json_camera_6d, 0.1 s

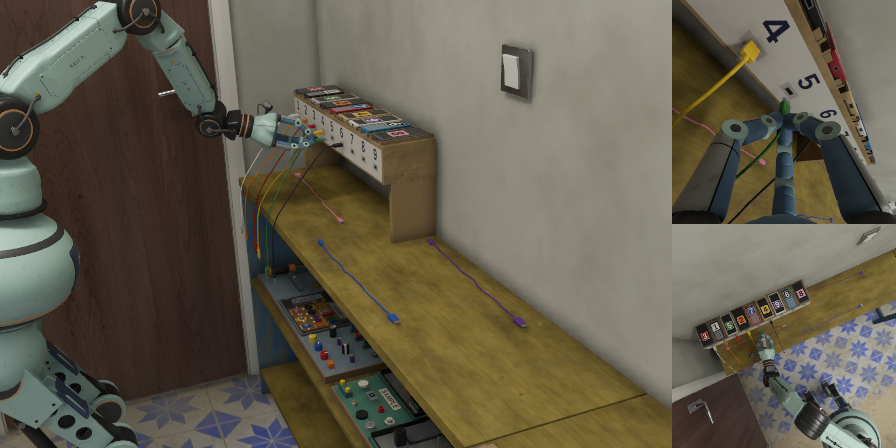R -69 -214 1939, 96 19 23, 25 -11 -96, 0, tips 0 -9 146, 5 2 146, -7 5 147. Base. Camera 1460, -5 -93 -37
{"arm": {"position": [-0.069, -0.214, 1.939], "rotation": [0.156, -0.976, 0.152, 0.252, -0.109, -0.962], "gripper": 0.000, "thumb": [0.000, -0.009, 0.146], "index": [0.005, 0.002, 0.146], "middle": [-0.007, 0.005, 0.147]}, "base": [0.000, 0.000, 0.000]}

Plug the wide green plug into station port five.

{"arm": {"position": [-0.069, -0.214, 1.939], "rotation": [0.156, -0.976, 0.152, 0.252, -0.109, -0.962], "gripper": 0.000, "thumb": [0.000, 0.001, 0.141], "index": [-0.005, -0.003, 0.139], "middle": [0.005, -0.003, 0.139]}, "base": [0.000, 0.000, 0.000]}
